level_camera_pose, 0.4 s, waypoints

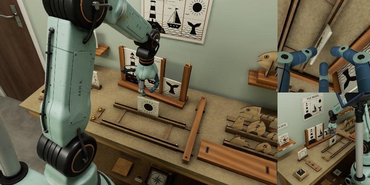R 24 596 682, 0 100 0, 41 0 91, 29, tips 0 -23 146, 20 11 147, -19 11 146. Base. Camera 754, -1 66 75, 100 1 0
R506649421500600500541500591029t500500500i500500500m500500500 B500500500

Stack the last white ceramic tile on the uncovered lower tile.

R509661419499600500541500591029m501500500
